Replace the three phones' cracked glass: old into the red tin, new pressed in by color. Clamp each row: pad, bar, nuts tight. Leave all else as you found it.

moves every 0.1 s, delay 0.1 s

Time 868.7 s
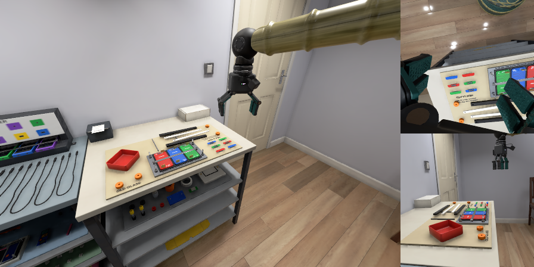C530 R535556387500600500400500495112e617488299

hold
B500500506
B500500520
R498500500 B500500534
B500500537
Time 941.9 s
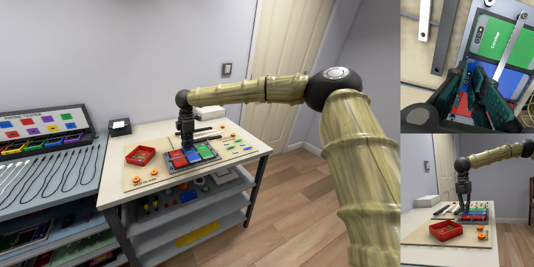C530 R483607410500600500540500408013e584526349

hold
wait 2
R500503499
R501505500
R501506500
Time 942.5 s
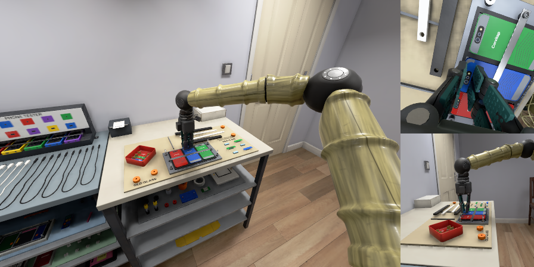C530 R483608410500600500540500408013e584526350

R500505500
hold
R499500500500500500516
hold
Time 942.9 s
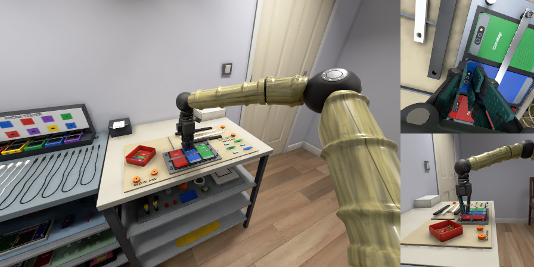C530 R483610410500600500540500408013e584526350

hold
hold
R500501500
R499502501496500498500
R498502503492500496500
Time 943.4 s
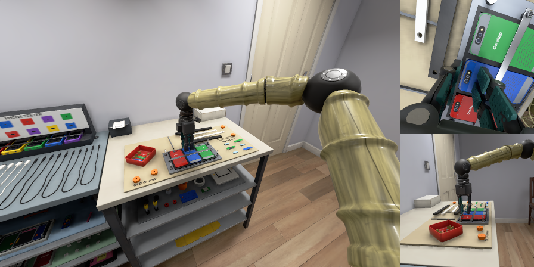C530 R483610410500600500540500408030e584526350

R497503505490500495500
R498503505490500496500
R498503505494500497500
R498502505e494507504
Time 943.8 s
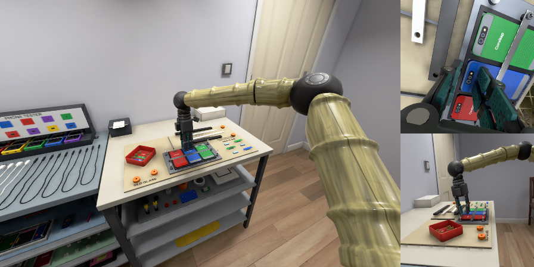C530 R483610411506599486540484410030e576530353

R498502505
R498501505
R498499504503500502500
R499497502505500503500
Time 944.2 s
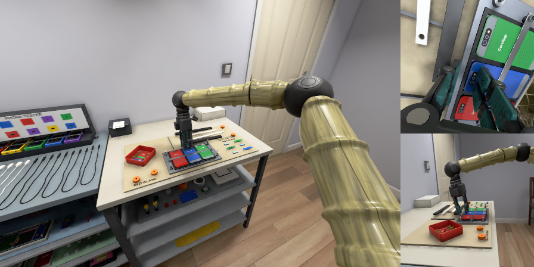C530 R482610413508598484540482410030e573532355

R501496500505500502500
hold
hold
hold
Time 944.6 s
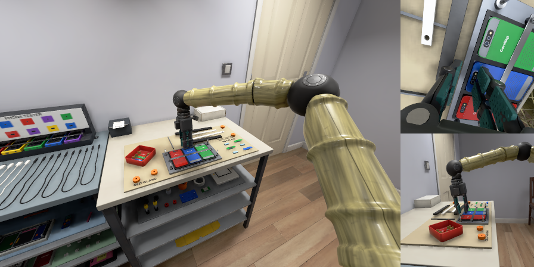C530 R482609414505599489540488409030e576530354

R499499502505500502500
R497499504509500504500
R498499502508500504500
R500500501505500503500
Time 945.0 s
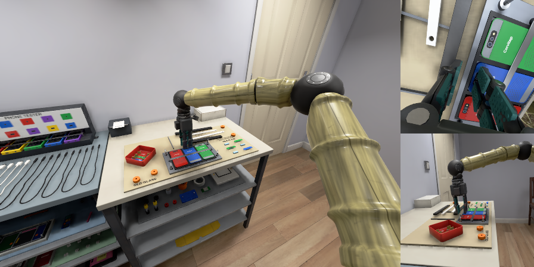C530 R481609415502600496540495409030e578528352

hold
R500501499
hold
hold
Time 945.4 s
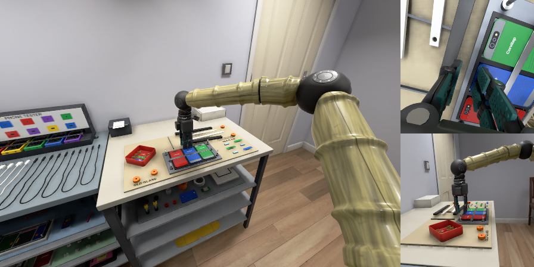C530 R481609415500600500540500409029e580528351

hold
R500501500
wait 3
R500502500
hold
R500503500
hold
R500504500
R500505500
R500507500
R500508500
hold
R500508500
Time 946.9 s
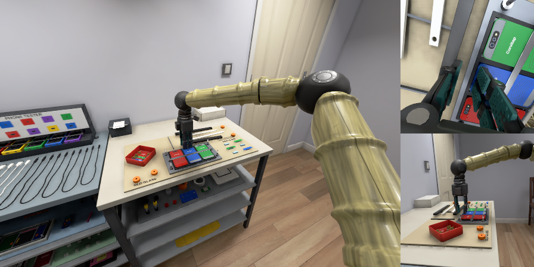C530 R481610415500600500540500409029e580528352

hold
hold
R500503500
R500498500501501500500
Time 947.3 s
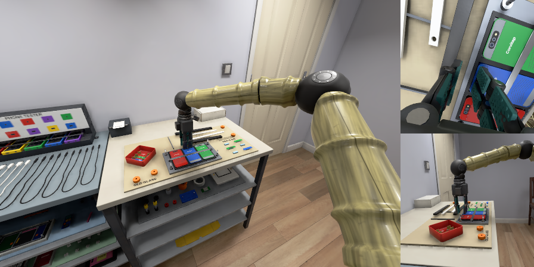C530 R481610415500600500541500409029e580528352

R500492500e502498498
R503485500500504500500e504496497
R514482500500516500500e510488492
R526482499500529500495e517482486
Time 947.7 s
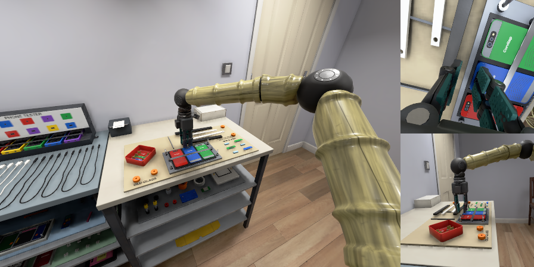C530 R482606415500600500538500407029e581526351

R535486499500538500500e523482483
R540492500500543500500e524483483
R541496500500544500500e524483482
R540498499500545500500e522484482
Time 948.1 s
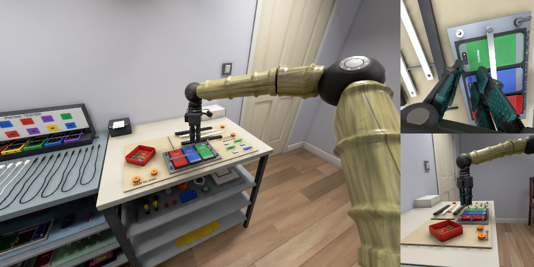C530 R496601415500600500485500401025e590519344

R540499499500545499500e520485482
R540500500500545500500e518485482
R541500500500545500500e517485481
R541499499499545500500e516486481
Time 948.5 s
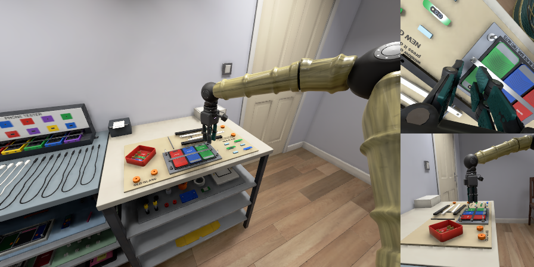C530 R513600414500600501426500432025e599512336

R540499499499545500500e514486481
R540500499500545499500e513486482
R540499499500545499500e511486482
R540499500500545499500e509486482
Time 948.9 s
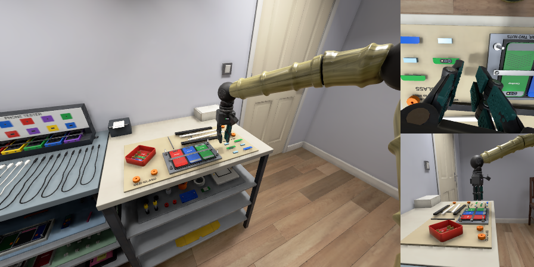C530 R531600414500600500400500494025e606506327

R540500500500545500500e507487482
R540501499500544500500e506487483
R538503499500542499500e504488485
R534504499499538499500e502490489
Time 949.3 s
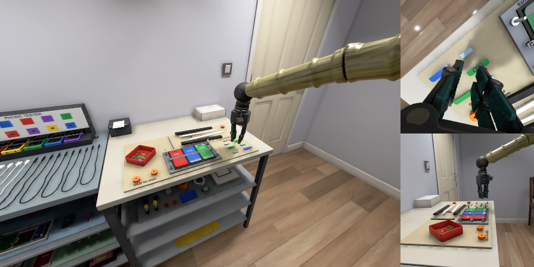C530 R549600414499600500419499558025e610500319

R527507500500531500500e500493492
R521509500500524500500e499495495
R512510499500514499500e499499500
R504509500500505499500
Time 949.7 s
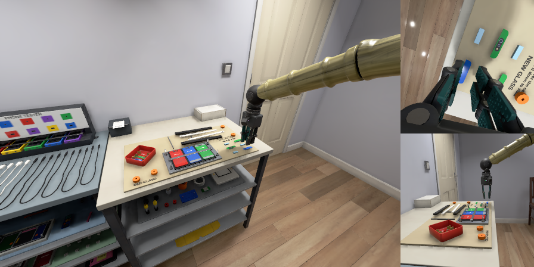C530 R562603413499600500456500590025e611497315

R500506500
hold
hold
hold
hold
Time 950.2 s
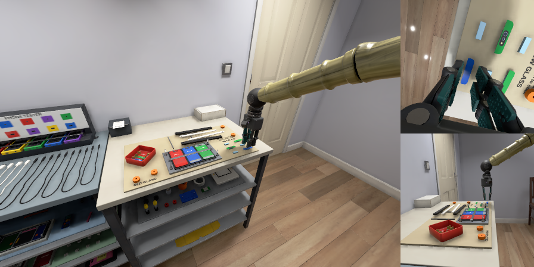C530 R563606413500600500460500592025e611497316

R500507500
R500514500
R500516500
R500513499
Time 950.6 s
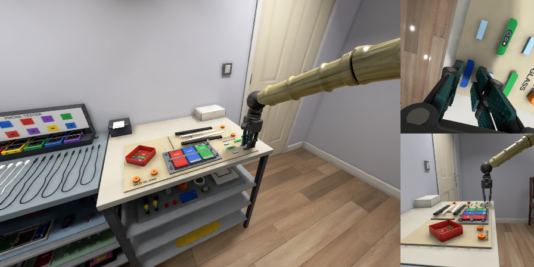C530 R563610413500600500460500591025e611498317

R500507499
hold
hold
R500499500500500500487
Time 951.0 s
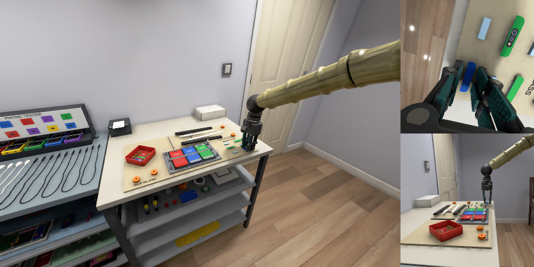C530 R563613413500600500460500591024e610499318

hold
hold
hold
hold
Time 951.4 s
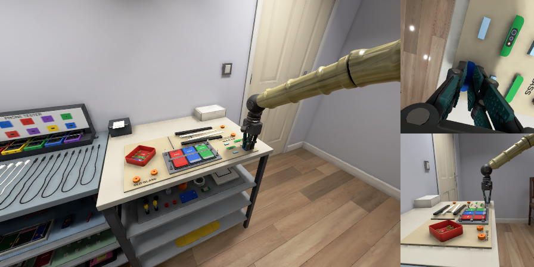C530 R563613413500600500460500591013e610499318

hold
R499493500
R497485499500497500500e503497495
R488477495500486500500e505497493
R480475491500474500500e506498494
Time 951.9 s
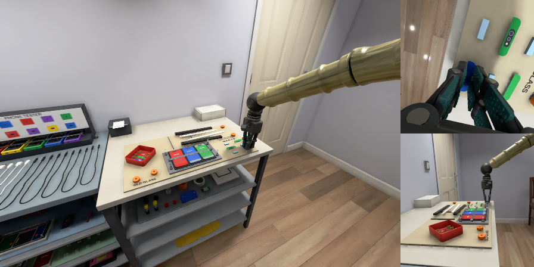C530 R563610413500600500458500591013e611498317

R471481489500463500500e506502498
R466488487500457500500e505506503
R465495487500455500500e504509506
R465497486500455500500e503510508
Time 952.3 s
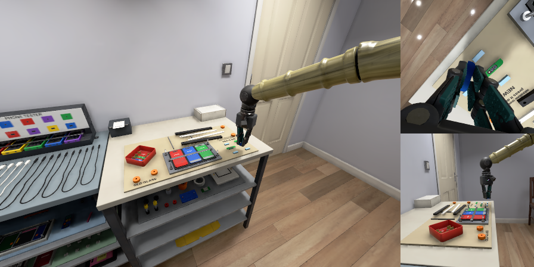C530 R551602409500600500419500558013e613499316

R465498486500455500500e501511510
R465500486499455500500e500512511
R465501486499454500500e498512512
R465500486499454501500e497511513
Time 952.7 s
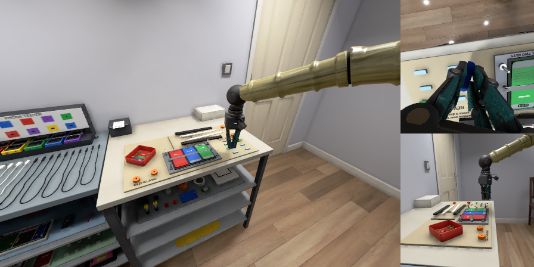C530 R536601403501600501400501494013e613503320

R465499486500455501500e496511513
R465500486500455500500e494511514
R465500486500455500500e492511515
R465501486499455501500e491511515
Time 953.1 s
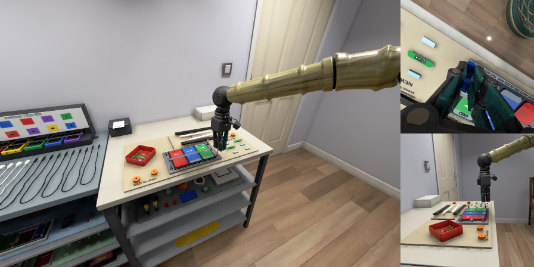C530 R521601397501600501427501431013e611508326

R466501486499455500500e489512516
R466502487500455500500e488512516
R467504487500457501500e488513516
R470505488500461501500e488512515
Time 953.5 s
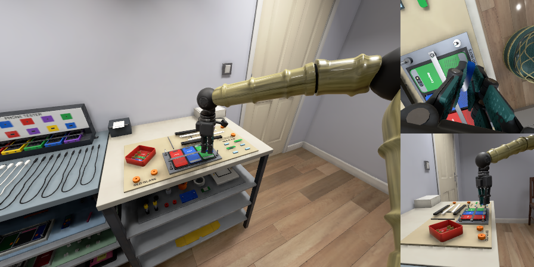C530 R506601391501600500487500401013e606513333

R476508490500468500500e488511513
R481511492500476500500e490510511
R489511495500487501500e495509508
R496510498500495501500
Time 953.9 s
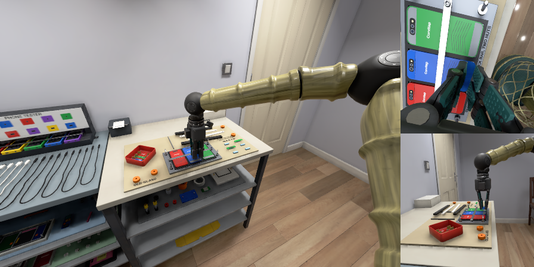C530 R495605386501600501536500407013e600517339

R500506500
hold
hold
hold
hold
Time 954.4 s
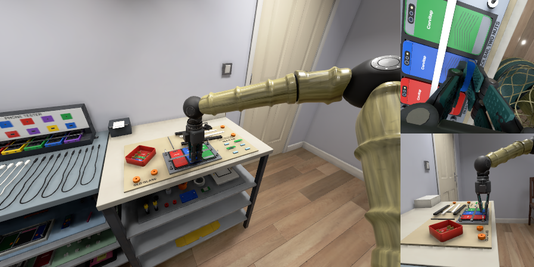C530 R494608386500600501540501408013e600519340

R499504500
R499508500
R500507499
R500502499500500500516
hold
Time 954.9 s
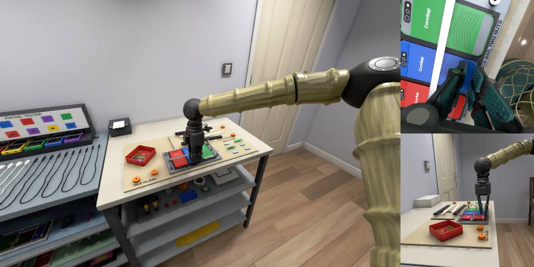C530 R494610386500600501540501408013e600520340

hold
hold
hold
R500502499504500502500
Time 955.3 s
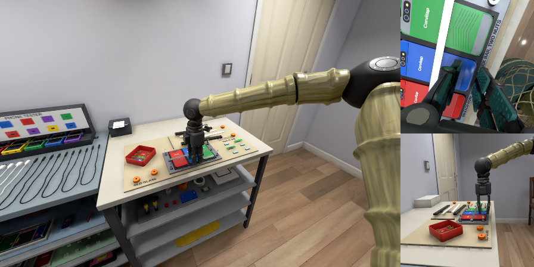C530 R494610386500600501540501408029e600520340

R501503498509500504500
R502503496511500504500
R502504495510500504500e513497491
R502503495506500503500
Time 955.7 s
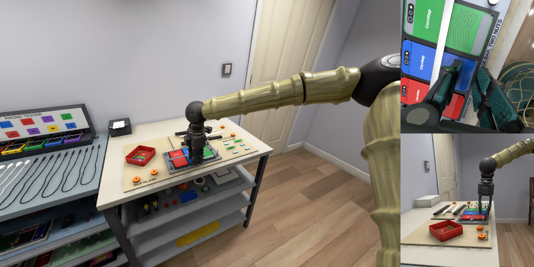C530 R494610385495599512540512409030e603518337

R502503495
R503502495
R503502495499500499500
R502499496496500498500
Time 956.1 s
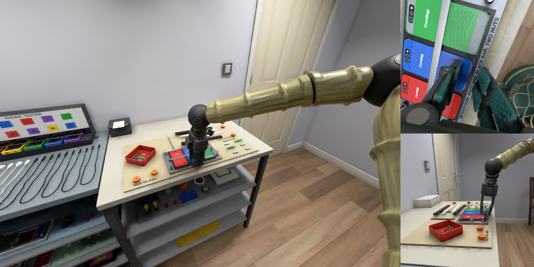C530 R495610383492598517539519410030e607517335

R501498498494500497500
hold
R500498500498500499500
hold
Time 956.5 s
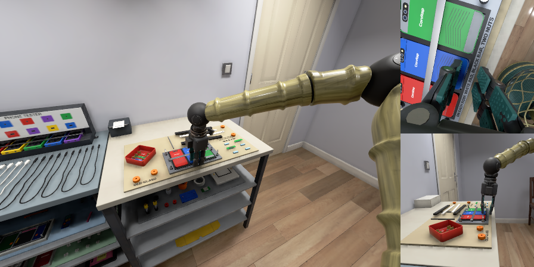C530 R495610382495599512540513409030e606517336

hold
R497500504503500501500
R496501507505500502500
R497503505504500502500
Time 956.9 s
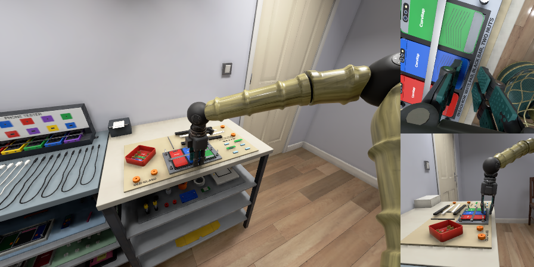C530 R495609383495599513540514409030e605517336

R499504502
R501503498
R502502496
R502502495
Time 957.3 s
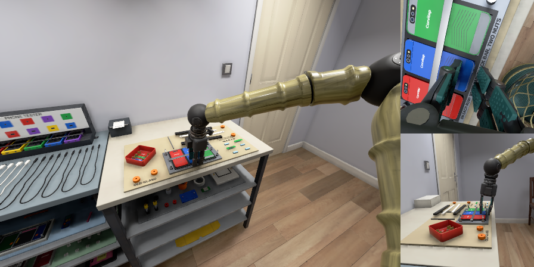C530 R494610384493598517540519410030e606517336

R502502494499500499500e503503501
R502499495496500498500
R501497498494500497500
hold
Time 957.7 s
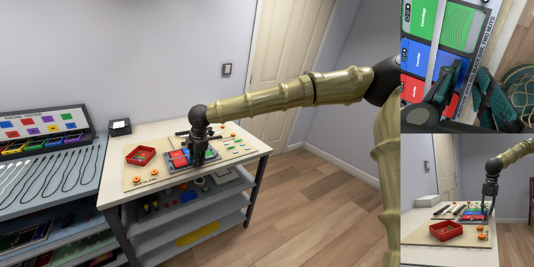C530 R495610382494599515540516410029e607517336

R499498500
hold
hold
R501499497495500498500
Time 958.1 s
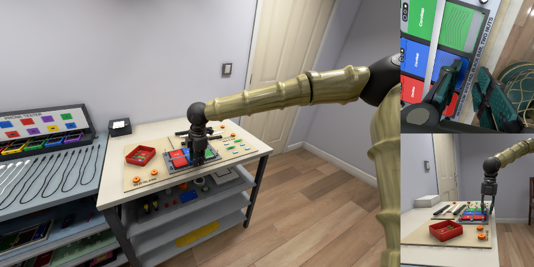C530 R495609382495599512540513409030e605517336

R502499495490500496500
R501500497491500496500
R500501499495500497500
hold
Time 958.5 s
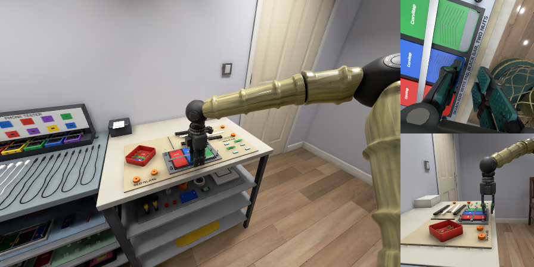C530 R496609381499600502540502408030e603518338

R500501500
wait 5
R499501500
hold
hold
R500502500
hold
R500503500
hold
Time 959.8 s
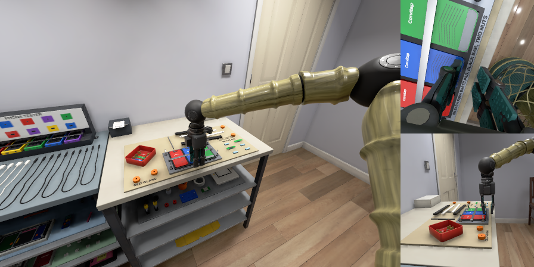C530 R496610381500600501540500408029e602518338

R500504500
R500505500
R500507500
R500508500
R500508499
R500508499
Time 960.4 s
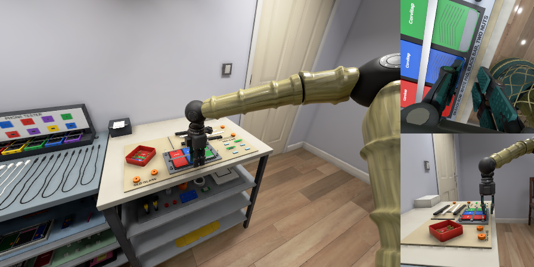C530 R496610382500600501540501408029e602518338

hold
hold
R500503499
R500498499
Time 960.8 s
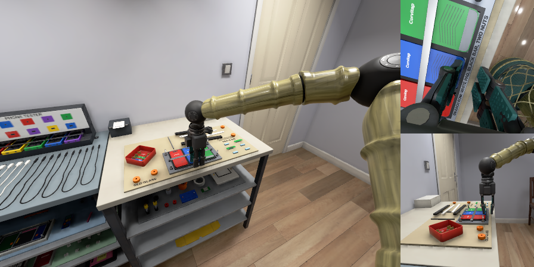C530 R496610381500600502540501408030e602518338

R500491500e502500499
R503485503499500500500
R516481512
R530481523500500500495
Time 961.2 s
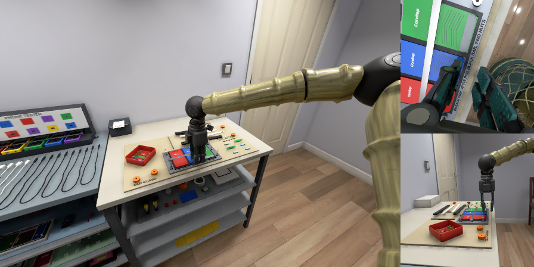C530 R497605382500600500540500408030e603517337

R541486532e526508491
R547493536e527514493
R549498538e525514494
R549500538e522513494
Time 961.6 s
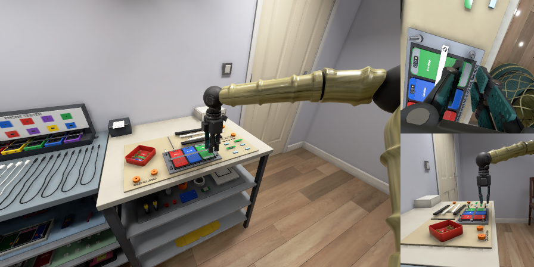C530 R516600396500600500540500408024e614520333

R547502537e518513496
R543505533e515513497
R534508527e511511499
R525510520e507510501
